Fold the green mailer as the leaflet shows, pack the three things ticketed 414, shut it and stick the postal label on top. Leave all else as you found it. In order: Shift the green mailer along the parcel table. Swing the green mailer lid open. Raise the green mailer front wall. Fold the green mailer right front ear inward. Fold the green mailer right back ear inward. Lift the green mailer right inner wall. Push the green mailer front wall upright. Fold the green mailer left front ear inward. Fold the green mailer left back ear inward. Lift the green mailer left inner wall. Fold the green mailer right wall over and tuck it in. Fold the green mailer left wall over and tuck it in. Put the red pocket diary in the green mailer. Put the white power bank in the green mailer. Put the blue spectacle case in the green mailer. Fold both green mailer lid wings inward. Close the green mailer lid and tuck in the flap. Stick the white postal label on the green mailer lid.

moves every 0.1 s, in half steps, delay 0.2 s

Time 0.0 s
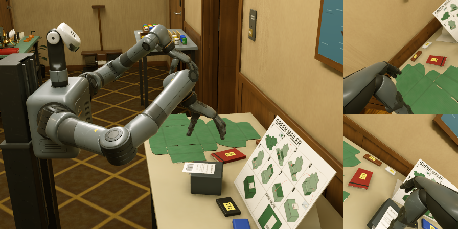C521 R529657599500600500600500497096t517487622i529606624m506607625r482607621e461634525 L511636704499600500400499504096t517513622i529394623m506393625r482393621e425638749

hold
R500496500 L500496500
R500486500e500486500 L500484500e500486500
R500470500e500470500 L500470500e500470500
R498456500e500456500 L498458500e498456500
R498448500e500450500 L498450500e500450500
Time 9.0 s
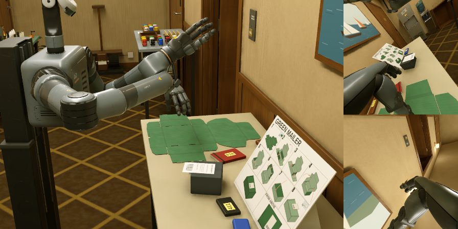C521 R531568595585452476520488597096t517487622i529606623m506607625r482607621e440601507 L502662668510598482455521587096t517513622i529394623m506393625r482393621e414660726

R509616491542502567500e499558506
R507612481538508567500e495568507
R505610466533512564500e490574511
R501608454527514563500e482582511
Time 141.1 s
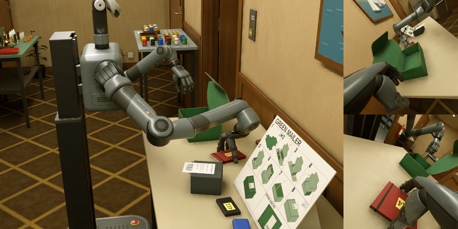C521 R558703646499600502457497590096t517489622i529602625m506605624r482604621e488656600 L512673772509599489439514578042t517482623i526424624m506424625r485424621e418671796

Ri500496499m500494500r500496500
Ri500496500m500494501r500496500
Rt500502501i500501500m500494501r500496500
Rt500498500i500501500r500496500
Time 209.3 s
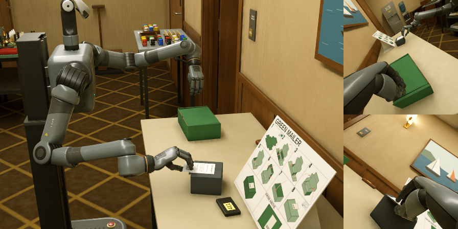C521 R512686591576562520560421517006t517534624i524556625m506555625r487553621e381680608 L524669751490599497474500597000t517458623i524446624m506449624r487449621e441638795

Rt500504499i500496499m500498499r500496500
Rt501507498i499493498m500497499
Rt501509496i499490496m500495498r500497499
R502500501t501510497r500497499
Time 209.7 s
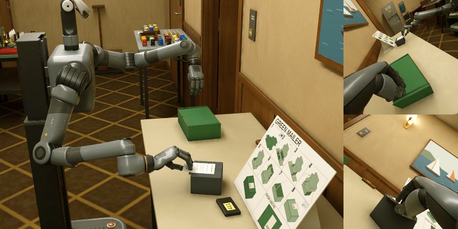C521 R512685591576562520559421517003t517536624i524556626m506555625r487550622e380680608 L524669751490599497474500597000t517458623i524446624m506449624r487449621e441638795

R502492501503502503500t501508497i499491497e496492488
R500480500506502506500r500498499
R500472500508502507500m500498499r500498499
R500472500508504507500
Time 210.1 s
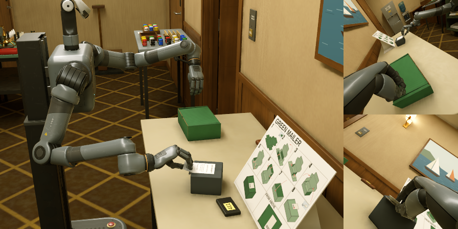C521 R513684591576562520560422515000t517538623i524553625m506552624r487548621e380680607 L524669751490599497474500597000t517458623i524446624m506449624r487449621e441638795

R500482500i500495498
R500494500
hold
hold
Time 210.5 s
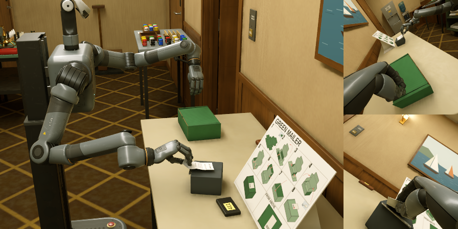C521 R512680591573564522564424511000t516539622i524551624m506552624r487547620e379678605 L524669751490599497474500597000t517458623i524446624m506449624r487449621e441638795

R506474500509504511500
R511448499517508525500e521496475
R515436499521510530500
R516438497522510529500
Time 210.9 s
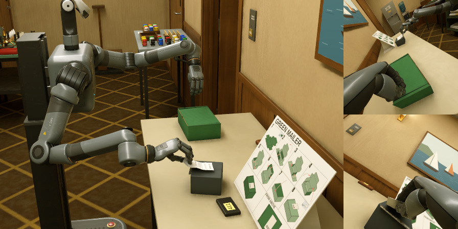C521 R513676591570567523568427507000t516539622i524551624m506552624r487546620e380678603 L524669751490599497474500597000t517458623i524446624m506449624r487449621e441638795

R516440503522510529500
R517446512520512528500
R523460539508512520500
R526474568495508509500
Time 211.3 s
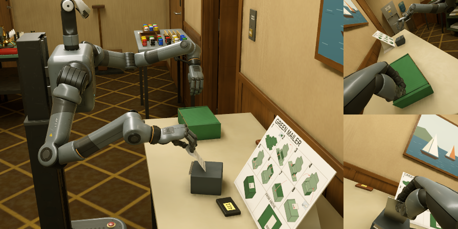C521 R516664591556577530582444491000t516539622i524551624m506552624r487546620e389678598 L524669751490599497474500597000t517458623i524446624m506449624r487449621e441638795

R528486592487506502500
R530494605483506501500
R533496610481506500500
R531494608481506500500
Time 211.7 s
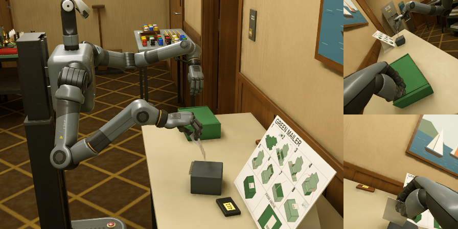C521 R521659606552582524585449488000t516539622i524551624m506552624r487546620e399680599 L524669751490599497474500597000t517458623i524446624m506449624r487449621e441638795

R532496606483506501500
R532496606483506501500
R529496607481506500500
R528496611482506498500
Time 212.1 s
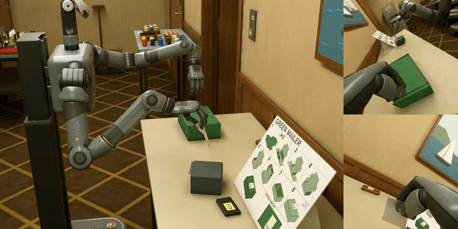C521 R528658629552584511585448490000t516539622i524551624m506552624r487546620e412684608 L524669751490599497474500597000t517458623i524446624m506449624r487449621e441638795

R522498609486504497500
R517502607490500499500
R509504604502490494500
R503506604512478489500e508500515
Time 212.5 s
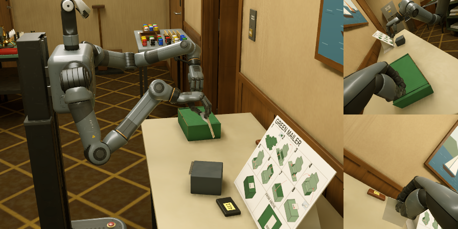C521 R534658653553585498584447493000t516539622i524551624m506552624r487546620e425685619 L524669751490599497474500597000t517458623i524446624m506449624r487449621e441638795

R497508602518472489500e503498491
R494510599518470489500e501498492
R493512601519470487500e494502506
R491512602521472488500e494504513
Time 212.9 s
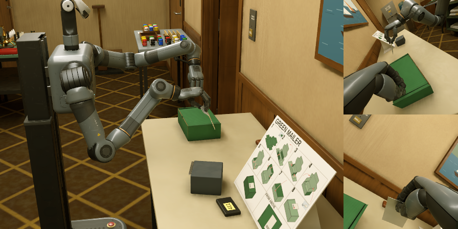C521 R534659676558580514581441502000t516539622i524551624m506552624r487546620e428685623 L524669751490599497474500597000t517458623i524446624m506449624r487449621e441638795

R490512604521472488500e508498501
R491512602521472488500e512496502
R491514602518470489500e516494508
R493512595518472489500e520494511
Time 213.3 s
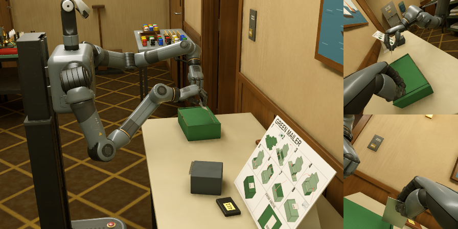C521 R533661700560572536574434509000t516539622i524551624m506552624r487546620e429686625 L524669751490599497474500597000t517458623i524446624m506449624r487449621e441638795

R495506559513484494500e514496509
R497502520505494497500
hold
R501500496
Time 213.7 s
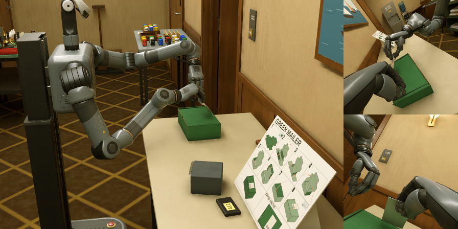C521 R531663717557564552569428513000t516539622i524551624m506552624r487546620e432685627 L524669752490599497474500597000t517458623i524446624m506449624r487449621e441638795

R503502499502500501500
R509508499506496502500
R514514496509492503500
R502520494509494505500
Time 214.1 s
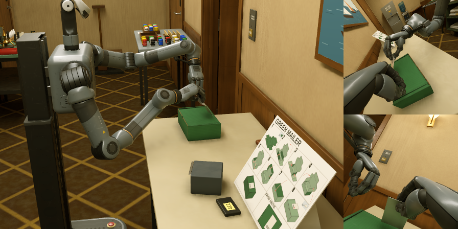C521 R531663716556563553568428513000t516539622i524551624m506552624r487546620e432685627 L524669751490599497474500597000t517458623i524446624m506449624r487449621e441638795

R485526493502498507500
R474528495496498507500
R474528495489496507500
R476530496483494507500
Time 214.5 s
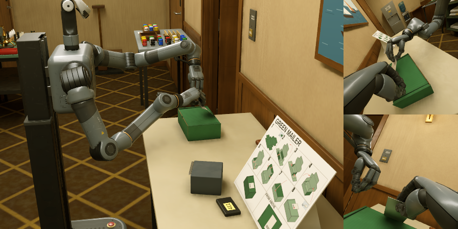C521 R531668716552563557571431513000t516539622i524551624m506552624r487546620e430685625 L524669751490599497474500597000t517458623i524446624m506449624r487449621e441638795

R480530497478492508500 L504502495
R484528499479490506500 L522510472
R488526498480490502500 L541518446
R490524499481490500500 L550522433
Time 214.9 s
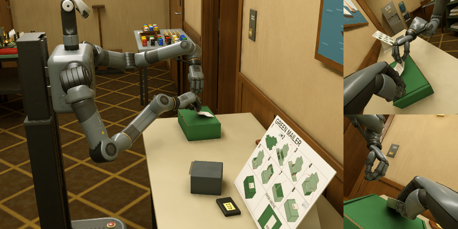C521 R526674715546573551573437525000t516539622i524551624m506552624r487546620e432683618 L525669751490599497474500597000t517458623i524446624m506449624r487449621e441638794

R492522499481492500500t501504499i500496498 L547522429
R497512501487496500500t500501500i500499500m500499500 L534518438
R501502503496498501500t500499500i500501500m500501500r500501500 L520516448
R501496503t500499500i500501500m500502500r500502500 L512514453e514500477
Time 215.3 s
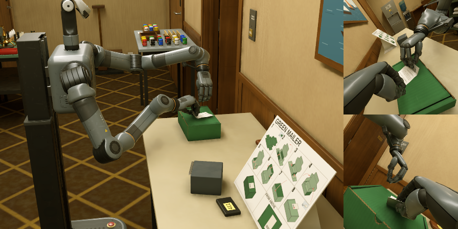C521 R524680714543579543571441538000t516538622i524551624m506552624r487546620e436680613 L535674736489599497474500597000t517458623i524446624m506449624r487449621e451638784

R503494503t500498500i500502500m500502500r500503500 L509516454e511500480
R504496501t500497500i500503500m500503500r500503500 L509516454
R504496501t500494500i501507500m500507500r499507500 L508516456
R504498501t500492501i501509500m500507500r499511500 L506516468
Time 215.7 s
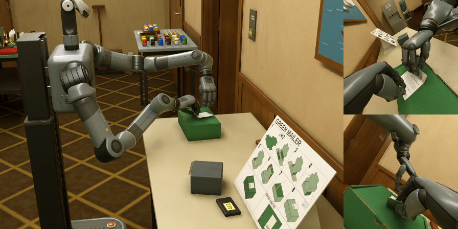C521 R524679715542580543571441538001t516537622i524553625m506554624r487549620e438679613 L538677726490599497474500597000t517458623i524446624m506449624r487449621e455638778

Rt501491501r499508500 L502520482
R499498502t501493501r499508501 L501524492
Rt501495500m500501500 L501524498
Rt500497500 L500514500
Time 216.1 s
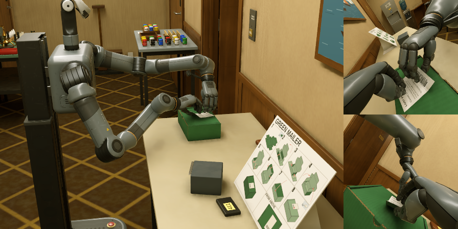C521 R525679715542580543571441538017t517528623i525562624m506562624r486559620e439679613 L539681720490599497474500597000t517458623i524446624m506449624r487449621e457640773

hold
Rt500500501 Lm500501500
hold
Rt500502500
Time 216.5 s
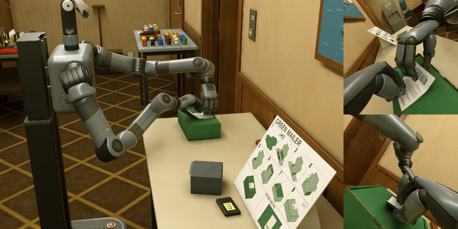C521 R525679715542580543571441538022t517524623i525562625m506562624r486563621e439679613 L539684720490599497474500597000t517458623i524446624m506449624r487449621e457641773

Rt500502500 L500502500
Rt500503499 L500506500
L500510500
R490498499t499502500 L500512500
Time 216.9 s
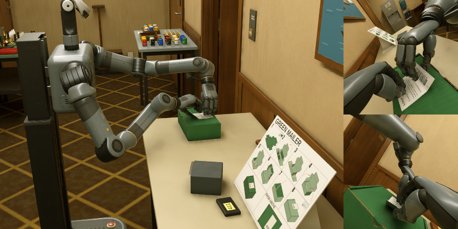C521 R525679715542580543571441538020t517526624i525562625m506562624r486563621e439679613 L539684720490599497474500597000t517458623i524446624m506449624r487449621e457641773

R476494496e492500487 L499510502
R462490494 Lt501496499
R453484488
R455486478495498503500t501499500 Lt501490497i500505499m500501500
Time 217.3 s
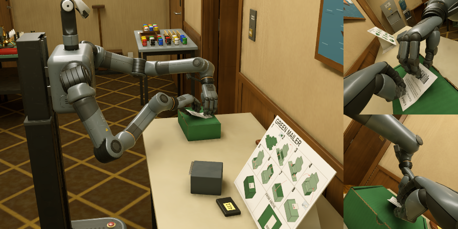C521 R521678715542580543571441538017t516529624i525562625m506562624r486563621e438679612 L539684720491600497474500597000t517458623i524446624m506451623r487449621e456641773

R465488467488496504500t501496500i500503500m500503500r500503500 Lt501484494i499509497m500503499
R481494451480494508500t501489499i501509500m500509500r499509500 Lt502481492i499510496m500504498
R493496439475492513500t500482499i501514500m500514500r499513500
R498496432472490514500t500477498i502516500m500516500r499514500
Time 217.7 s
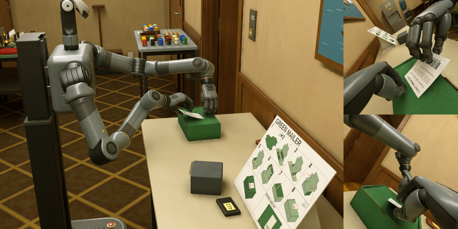C521 R512675709540583539572445543021t517526624i525564625m506564624r486565621e434678606 L539684720491600497474500597000t517456623i524446624m506451623r487449621e456641773

R498496436472490514500t500477498i501514500m500514500r499512500
R499498460482494509500t501483498r499509500 L499508502t502485494i499508497m500503499
R501500485 Lt501494497i500503498m500501500
Rt500497500 Lt500500499i500499500m500499501
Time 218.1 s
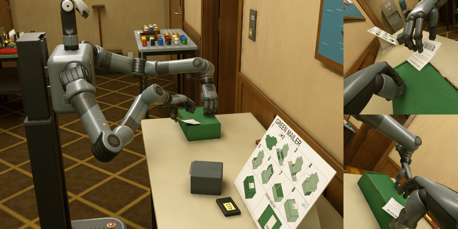C521 R511675695530592524573461557066t517500622i527583625m506582624r484581621e440667592 L539684720491600497474500597000t517455623i524446624m506451623r487449621e456641773

Rt500502501 Lm500498501
Rt499504501
Rt499506501 Li500501500
Rt499506501
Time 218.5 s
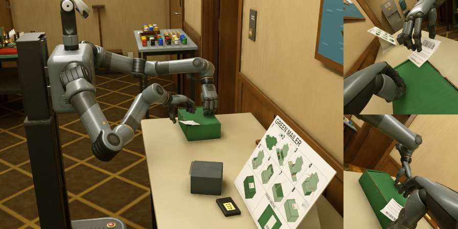C521 R511675694529593524573462557072t518496622i527585625m506585624r484585621e441665590 L539684720491600497474500597000t517457623i524445624m506450623r487449621e456641773

R504502501t500506501 Li500502500
Rt500505500
Rt500504500
Rt500503500 Lt500498499
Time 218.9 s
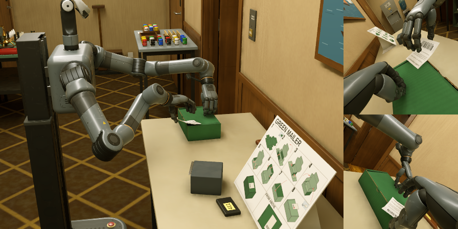C521 R511675694529593524573462557065t517503623i527585625m506585624r484585621e441665591 L539684720491600497474500597000t517458623i524445625m506450623r487449621e456641773

hold
Rt500501501 Li500502499
hold
R500500500t500502500i500495500m500495500r500495500 L498496506
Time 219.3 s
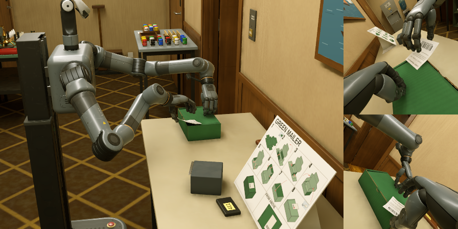C521 R511675694529593524573462557062t517507623i527585625m506585624r484585621e441665591 L539684720491600497474500597000t517458622i524446625m506450623r487449621e456641773

R497498497501500496500t500500499i499489500m500490500r501490500 L497470516
R496494494504500495500t500502500i500499500m500501500r500495500 L494454532m500499501
R494492494506500494500t500506500i500501500m500503500 L488458553
R494494494504500493500t500510500i500501500m500503500 L487472570
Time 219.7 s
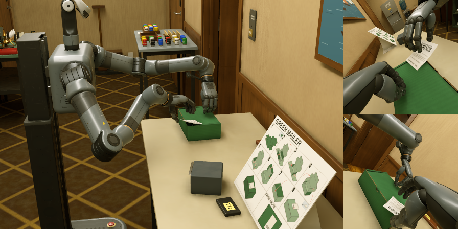C521 R511675694531592525572461557054t517508623i526578625m506578624r485578621e440665590 L539681722490599497474500597000t517458622i524446624m506449624r487449621e456641774

R496494494504500493500i500498500 L487478576
R496494494504500493500t500507500i500495500m500495500r500497500 L490484562m500501500
R495494496506500494500t500506500i500495500r500496500 L494492532
R496496494506500494500
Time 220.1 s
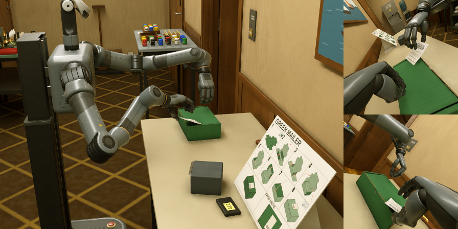C521 R510673692535589528570455555047t517517623i526579625m506582624r485578621e436666589 L536674736490599497474500596000t517458622i524446624m506449624r487449621e453638781

R497496495504500493500t500507499i499493499m500494500r501494500 Lt501497500
R497496497504500493500t500507499i499493499m500494500r501493500
R499496497504500493500t500506499i500494499m500494500r501494500
R499496497504500495500t500503500m500496500r500495500
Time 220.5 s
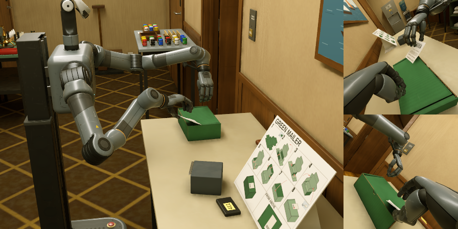C521 R510672691540586531568449554033t517524623i526571624m506575624r485572621e432667588 L535674738490599497474500597000t517458623i524446624m506449624r487449621e452638783

R497496497506500496500t500503500i500498500
R497498497506500496500i500498500
R499498496504500495500t500505499i500495500m500496499r500496500 Lm500501499
R499498497504500495500m500495500
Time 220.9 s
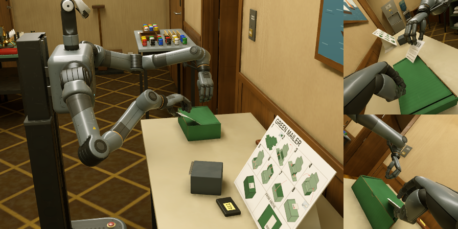C521 R509671691543583535565445552023t517529623i525567624m506570624r486566621e429669587 L535674739490599497474500597000t517457623i524446624m506449625r487449621e452638783

R497500497504500495500t500504499i500496500m500495500r500496500e489500496
R497500497504500495500t500504500i500497500m500496500r500497500e489502496 Lm500501500
R499500497504500495500t500504499i500497499r500497500e485504501
R499498497i500497499m500497499r500497500e487506502
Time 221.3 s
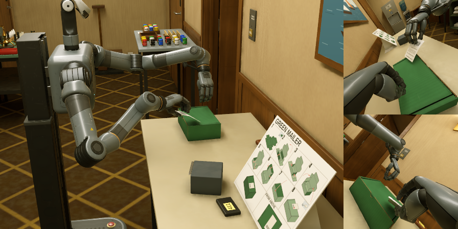C521 R509670690546581537563441550013t517533622i525562624m506565624r486562621e425669587 L535674739490599497474500597000t517457623i524446624m506449624r487449621e452638783

R498498499501500498500t500503500i500497500m500497500r500497500e493502502
Ri500498500m500498500e498502499
Ri500498500r500498500
R504494501t500503500i500497500m500498500r500498500
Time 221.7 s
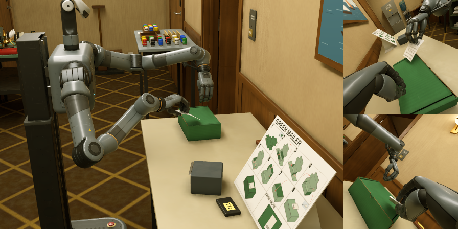C521 R509670690548579538562439549006t517537621i525558623m506561624r486558621e423670587 L535674739490599497474500597000t517457623i524446624m506449625r487449621e452638783

R511478504t500503499m500497500r500498500
R517466506i500497500r500497500
R519462506t500503499i500497499m500497499
R520466509r500498500
